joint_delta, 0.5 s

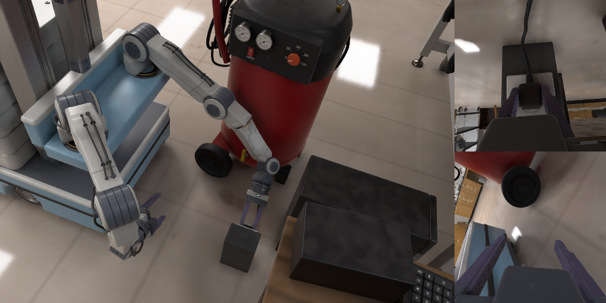R joints 42 86 110 -122 -55 53, 496 -153 149, 2 90 -43, 36 -40 -84, 80. L joints -9 104 34 70 59 52, 810 -93 113, 0 -82 -57, 100 1 -1, 35. Torso joints 155. Camera 850 -788 1317, -14 64 -76, 94 34 11

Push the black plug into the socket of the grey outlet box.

R503500500498500500500 L511428610506487459525
